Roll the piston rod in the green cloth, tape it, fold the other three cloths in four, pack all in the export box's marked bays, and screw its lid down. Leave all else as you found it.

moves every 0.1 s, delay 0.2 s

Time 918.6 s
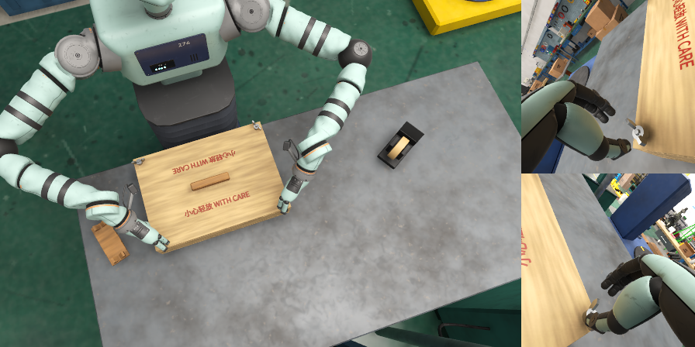C572 R431774293512599498582489443035t513515605i518563605m503564605e341720338 L521774320501599486544512589035t513484605i517437605m503437606e566726412

R501497501498485499500 L500497500499482501500
R500498501498485499500 L500497500499482502500
R500498502499485499500e504505498 L500498501498481502500
R500497502499485499500 L500498501498481501500
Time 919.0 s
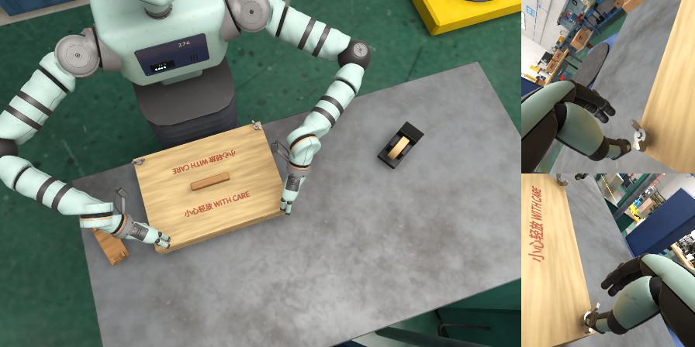C572 R431773293514599499592487463035t513515605i518563605m503564605e341721337 L522773320503599485517514598035t513484605i517437605m503437606e565728411

R500497502498485499500 L499497500499482501500
R500498502499485499500 L500497500499482501500
R500498502499485499500 L500498500499482501500
R500498501499485499500 L500498501499482501500
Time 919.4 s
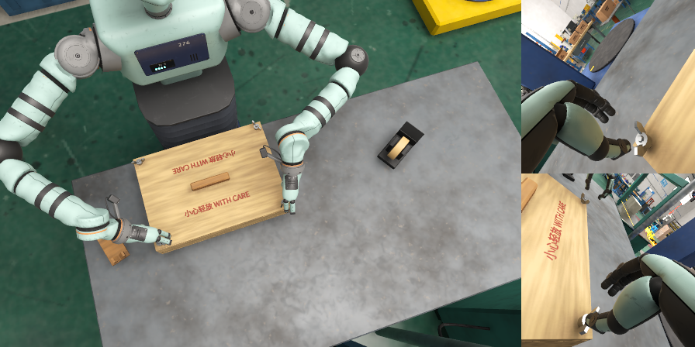C572 R431773294515599501598485485035t513515605i518563605m503564605e343724337 L522773320505599485489516598035t513484605i517437605m503437606e563731408

R501497501499485499500 L500498501499482501500
R501497502498485500500 L499498500499481501500
R500497502498486500500 L500497500499482501500
R500498502499490499500 L500497501499487500500
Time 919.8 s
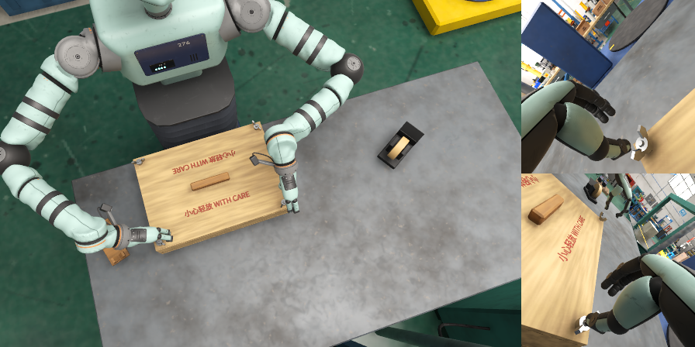C572 R431772294517599503598483508035t513515605i518563605m503564605e347727335 L522772319507599485462517591035t513484605i517437605m503437606e560734403

R500498501500494499500 L500498501499492500500
R500498501500497500500
L500498501500499500500
hold
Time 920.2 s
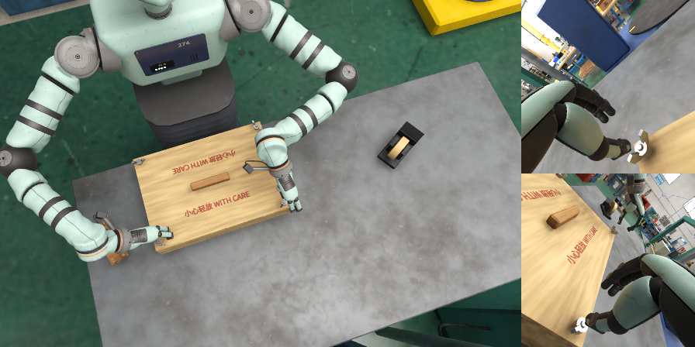C572 R431772294517598504596482522035t513515605i518563605m503564605e349729334 L522772319509598485447518583035t513484605i517437605m503437606e557736400

hold
hold
Lt513495500i501491500m500496501
Lt535477494i502473497m500479502
Lt544459481i504453485m500459497
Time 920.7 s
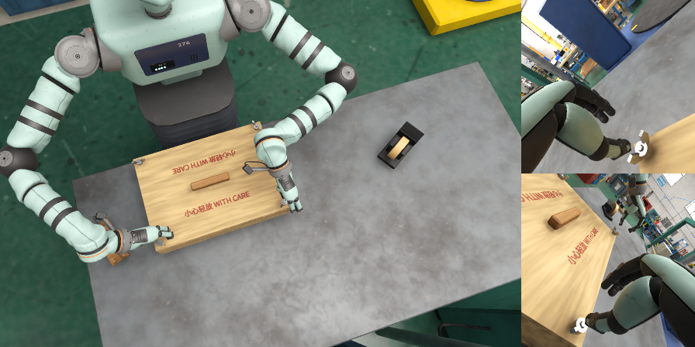C572 R431772294517599504596483522035t513515605i518563605m503564605e349728334 L522772319509598485446518583035t515484605i518435605m503436606e557736400

Lt533446467i504455479m501446485
Lt506446462i503469480m501458482
Lt490462472i502485487m501473483
Lt491483487i500497497m500493494
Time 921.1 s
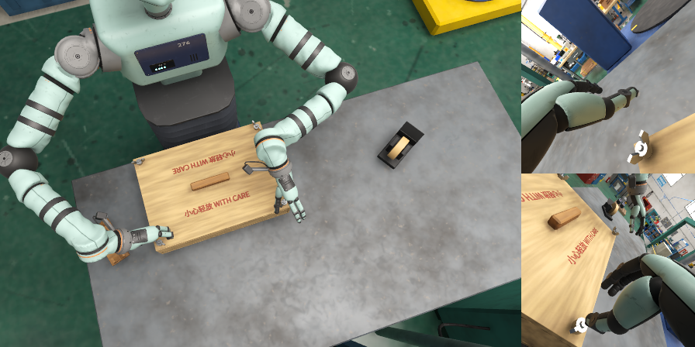C572 R431772294517599504596483522035t513515605i518563605m503564605e349728334 L522772319509598485446518583036t562433577i522386588m504384597e557736400

Lt495498499i497507507m500506504
Lt497511508i492533521m499540517
Lt489523511i493560523m500575500
Lt479533507i496568513m501576473
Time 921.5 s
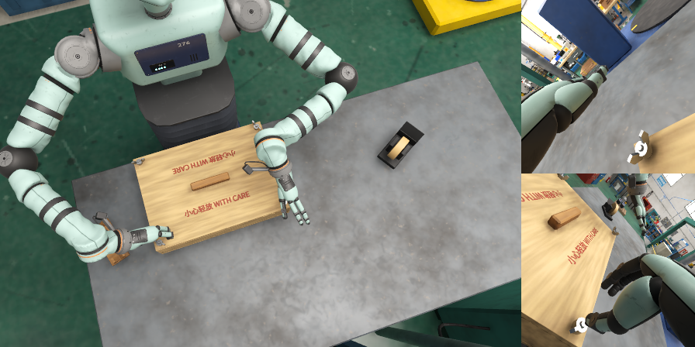C572 R431772294517599504596483522035t513515605i518563605m503564605e349728334 L522772319509598485446518583017t551418566i519390592m504386598e557736400

Lt472537497i499548503m502551460
Li499523497
Lt487517496i500508498
Lt493507498i500504499m500502494
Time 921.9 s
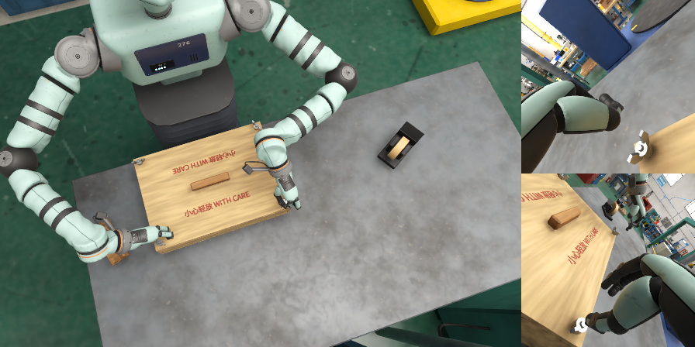C572 R431772294517599504596483522035t513515605i518563605m503564605e349728334 L522772319509598485446518583000t525455571i514456606m505462569e557736400

Lm500501496
Rt513505500i501509501m500504501 Lt498501499m500500497
Rt535523494i502529496m500520503 Lt499501499
Rt544541481i504545486m500542498 Lt499501499
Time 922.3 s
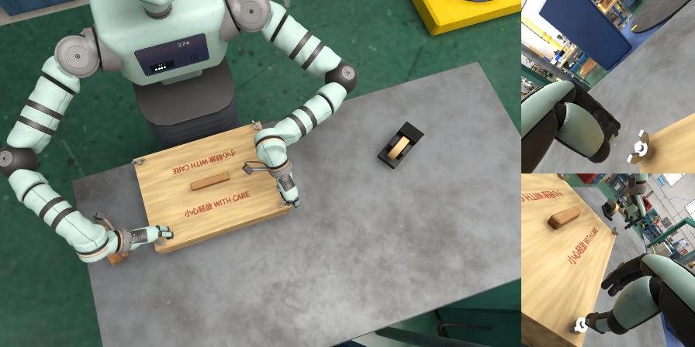C572 R431772294517599504596483522036t514516605i518565605m503564605e349728334 L522772319509598485446518583000t518462569i514459605m505464563e557736400

Rt533555467i504544479m500554485
Rt506554461i503528483m501542482
Rt490538472i501512491m501526482
Ri500506494m501507495
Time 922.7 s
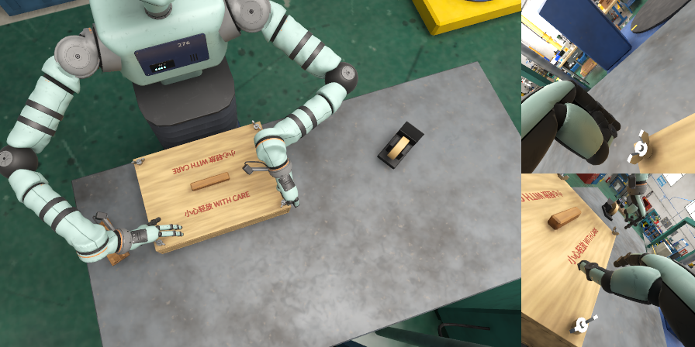C572 R431772294517599504596483522035t562567577i522613589m503616597e349728334 L522772319509598485446518583000t518463568i514459605m505463562e557736400

Rt493505498i497495505m500494505
Rt497490507i492470519m499462517
Rt492477511i493442523m500425501
Rt482465508i496430513m501422470
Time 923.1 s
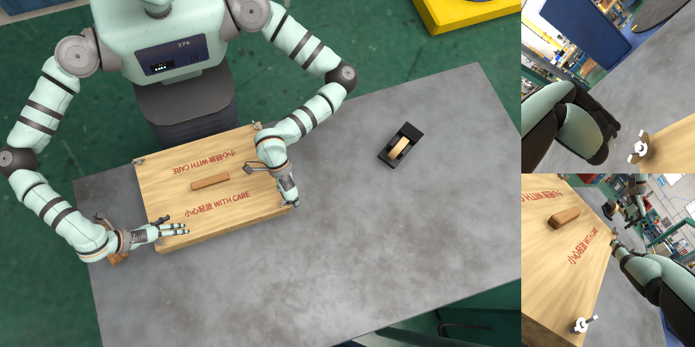C572 R431772294517599504596483522009t547581568i517603597m503604603e349728334 L522772319509598485446518583000t518463568i514459605m505463562e557736400

Rt473462498i499452503m502448461
Rt479471495i501472496
Rt487484495i500491498
Rt495494497i500496499m500499494
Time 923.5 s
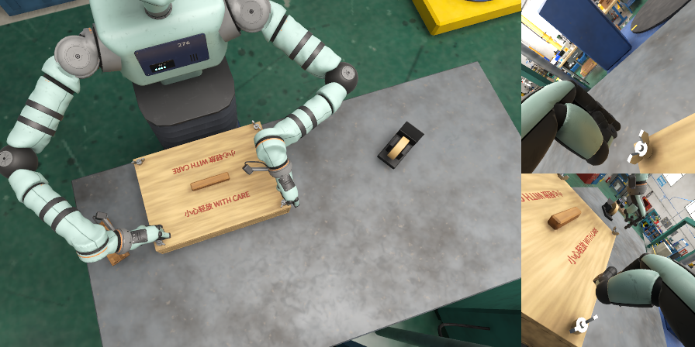C572 R431772294517599504596483522000t525546571i514545606m505537569e349728334 L522772319509598485446518583000t518463568i514459605m505463562e557736400

R500500501t497498498m500500495 L500500502
R500507500t499498498 L501507501
R500514500499500500500t499498499 L502513501500499500500
R500515500t499498500i500499500 L502514501
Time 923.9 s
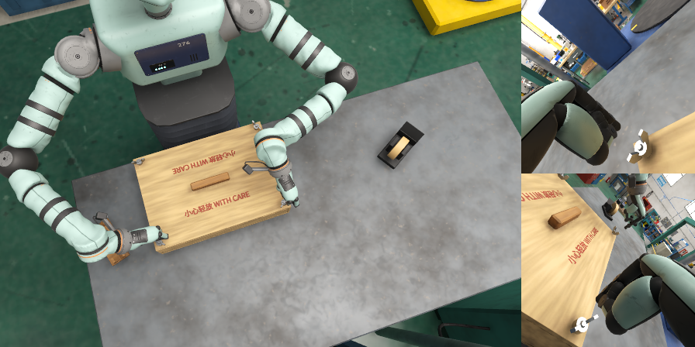C572 R431775293517598504596483522000t519539567i514541605m505537563e350729334 L522774319510598485446518582000t518463568i514459605m505463562e557736400

R500513501 L501513501
R500509501 L500509501
R500505500 L499505501
R502502498 L496503500
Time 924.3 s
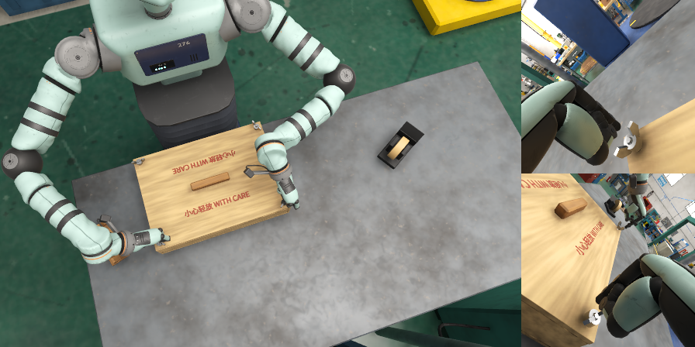C572 R431780293517599504596483522000t518537568i514541605m505537562e351733334 L523780319510598485446518582000t518463568i514459605m505463562e557739401

R503500496 L494501499
R503499495 L493499499
R502498494 L492498500
R500498493 L492498502
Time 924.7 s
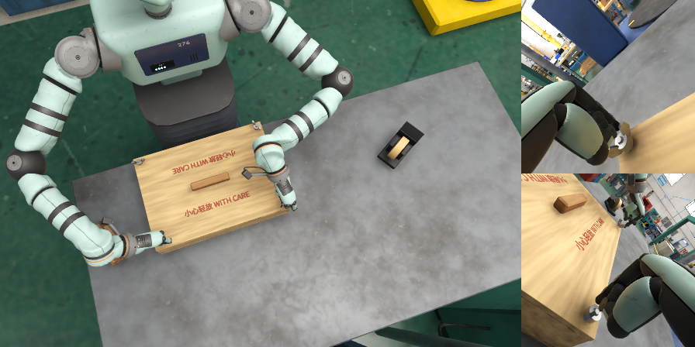C572 R432781291517599504596483522000t518537568i514540605m505537562e353734333 L521781318510598485446518582000t518463568i514459605m505463562e555741400

R499498493 L493498504
R497498493 L493499506
R495499494 L493499507i501503499e500499499
R493499495 L494498508
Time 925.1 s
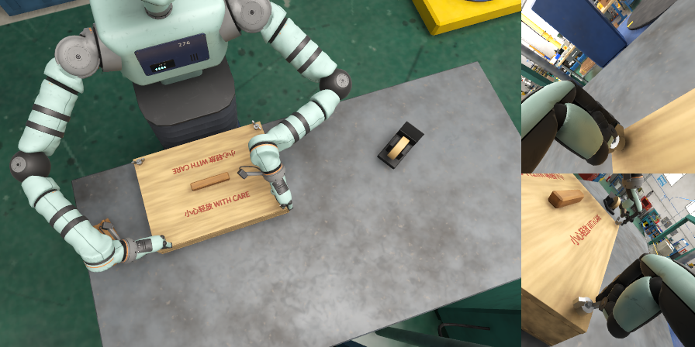C572 R432781288517599504596483522000t518537568i514541605m505537562e355734332 L517781320510598485446518582000t518463568i514457606m505463562e554742399

R492498496i500498499 L496498509i501505499
R491498499e499496499 L497498509i500504499
R491498500i500496499 L499498510i500505498
R491498502i500499500 L501498510i500506498
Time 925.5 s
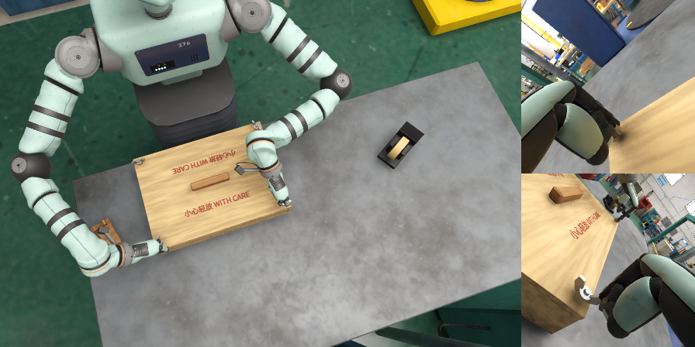C572 R429781286517599504596483522000t518537568i514543605m505537562e355733332 L516781322509598485446518582000t518463568i514457606m505463562e555742399

R492498504i500498500 L503499509i501507498
R492498505i501496499 L505499508i501504499
R493499506i501494498 L507498507i501504498
R495499508 L508498506
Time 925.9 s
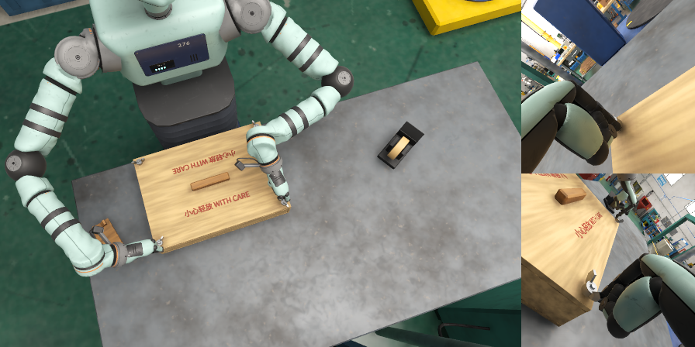C572 R425781287517599504596483522000t518537568i514544606m505537562e352733334 L517781326509598485446518582000t518463568i515462604m505463562e556741402

R496498509i501494498 L508498504i500501500
R497498509i501495498 L508498502i499498501
R500498510 L508499501
R502498510 L508499499i499497501
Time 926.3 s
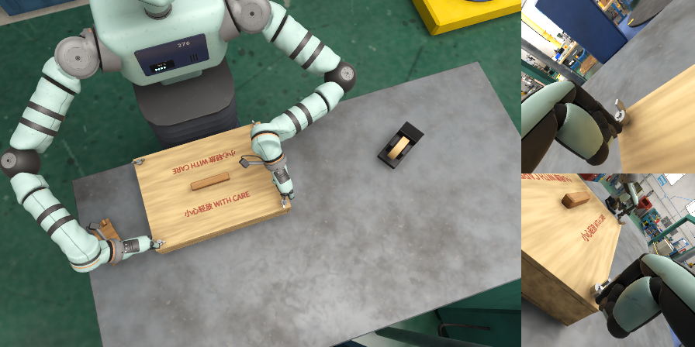C572 R424781289517599503596483522000t518537568i515539604m505537562e349732335 L520781327510598485446518582000t518463568i515464603m505463562e558740405

R503499509 L508498497i499497501
R504499508 L508498496i499496502
R506499507i500501501 L506499495i499495502
R507499506 L504499494i498494502
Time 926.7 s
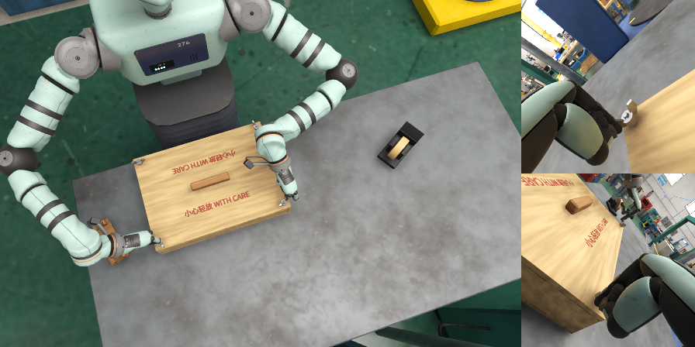C572 R425781293517599503596483522000t518537568i515535603m505537562e347732336 L524781325510598485446518582000t518463568i515464603m505463562e559739406

R508498505i499503501 L503499493i499496501
R509498504i499502501 L501498492
R509498502i499503501 L499498493i498494502
R508498500 L497499493i498493502
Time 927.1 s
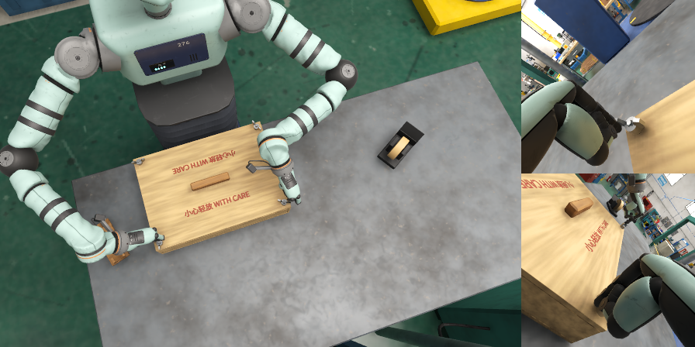C572 R428781294517599504596483522000t518537568i515535602m505537562e348733336 L524781322510598485446518582000t517464568i515463603m505463562e558739404

R508498498i499505502 L496499494i498493502
R508498496 L494499495
R507498495i499507502 L493499496
R505499494i498507502 L492499497i499496501
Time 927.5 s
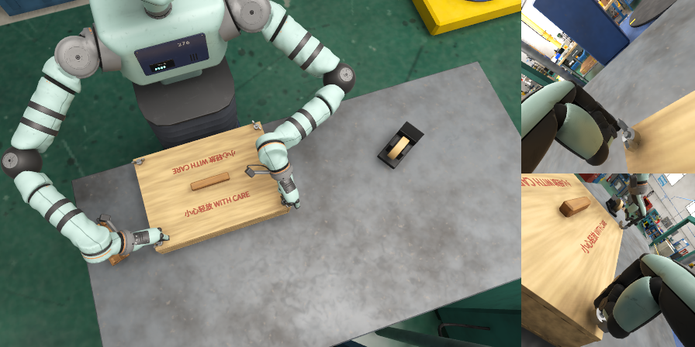C572 R431781293517599504596483522000t518537568i515536603m505537562e351733334 L523781319510598485446518582000t518463568i514459605m505463562e556740401

R503499493i499507502 L492498499
R501498495
Ri499506501
Ri499506501 L499499501i499499500
